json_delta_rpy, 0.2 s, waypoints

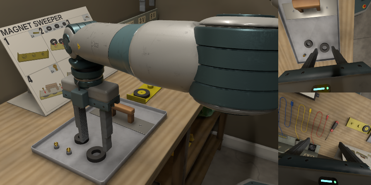R 694 -288 254, 0 0 -100, 0 100 0, 128. L 610 417 53, 0 0 -100, -98 19 0, 61. Camera 338 875 473, 28 -83 -48, -95 -32 0

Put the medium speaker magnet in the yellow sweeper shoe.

{"right": {"position": {"x": 0.1, "y": -0.2, "z": -0.1}, "rotation": {"roll": 0.1, "pitch": -0.1, "yaw": 0.0}}, "left": {"position": {"x": 0.1, "y": 1.8, "z": -7.2}, "rotation": {"roll": 0.0, "pitch": 0.1, "yaw": 0.5}}}
